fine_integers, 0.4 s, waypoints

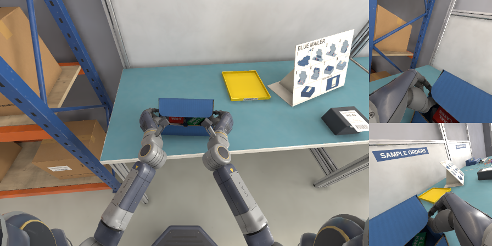R 565 -119 1016, 82 33 -46, 48 -84 24, 0, tips 20 41 124, 16 53 126, 7 45 63, -10 43 56, -22 42 51. L 571 104 1013, 79 -39 -47, -54 -81 -23, 3, tips 19 -35 124, 15 -62 125, 7 -44 65, -10 -42 57, -22 -41 52. Base. Head 0 52. Camera 107 0 1536, 62 0 -79, 0 -100 0
56520,-11853,101606,-24986,-8606,-15973,0,2023,4065,12370,1635,5306,12575,674,4453,6294,-1010,4325,5584,-2181,4182,5116,57113,10427,101329,24452,-9320,15545,326,1891,-3503,12415,1544,-6248,12501,666,-4410,6510,-1007,-4177,5733,-2190,-4093,5177,0,0,0,33,9028

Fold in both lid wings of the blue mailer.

56552,-11477,101183,-24875,-8789,-15703,0,1523,7265,10670,2435,1705,10274,673,4455,6286,-1022,4355,5560,-2140,4165,5140,56838,10428,101348,24435,-9345,15517,706,1565,-3244,12465,1495,-6359,12481,665,-4373,7131,-1005,-4116,6316,-2152,-3982,5693,36,-17,3,24,9024
